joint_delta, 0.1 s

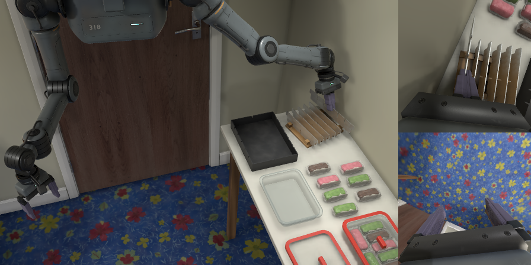R joints 2 -5 11 99 20 -97 103, 441 -296 150, 7 11 -99, 73 -68 -2, 94. L joints 14 41 128 42 30 -71 51, 34 811 88, 41 17 -90, 39 -92 0, 1. Torso joints 628. Base. Camera 1463 115 1429, -71 7 -70, 11 99 -1

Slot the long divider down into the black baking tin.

R500500501500500499499500 L531460441601552437471499 B500500500
